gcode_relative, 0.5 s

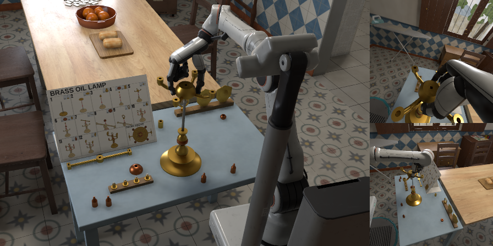R 554 181 1117, -33 4 -94, 8 100 1, 47, tips 21 20 176, 21 112 178, 9 64 89, -14 60 80, -31 59 72. Camera -686 578 1975, 75 -24 -62, -27 -96 5

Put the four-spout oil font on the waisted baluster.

G91 G1 X0.1 Y0.1 Z-11.4 A0.0 B0.0 C0.0 S31.5
